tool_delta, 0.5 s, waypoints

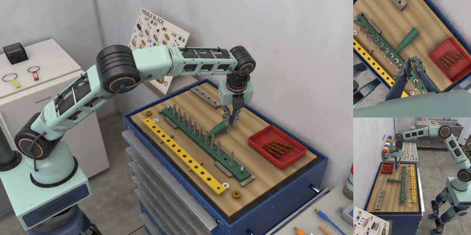R 142 763 925, -3 96 26, 99 0 12, 11. Base. Camera 905, -4 63 78, 100 6 0

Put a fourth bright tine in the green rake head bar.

R422478499502500494489 B500500500
